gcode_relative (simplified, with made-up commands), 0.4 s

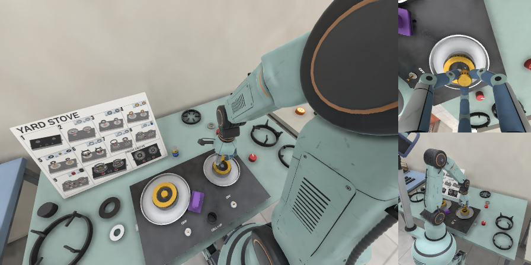R 291 -66 128, 1 -1 -100, 52 -85 1, 22, tips 0 -19 146, 16 9 146, -16 10 146. Base. Head -28 49. Camera 43 174 684, 58 -30 -76, -46 -89 0

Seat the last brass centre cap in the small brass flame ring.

G91 G1 X-13.0 Y2.0 Z-17.3 A0.0 B0.0 C0.0 S6.5
M100 (thumb) 0.0 -3.6 2.1
M100 (index) 4.2 1.9 3.0
M100 (middle) -3.8 2.0 2.4
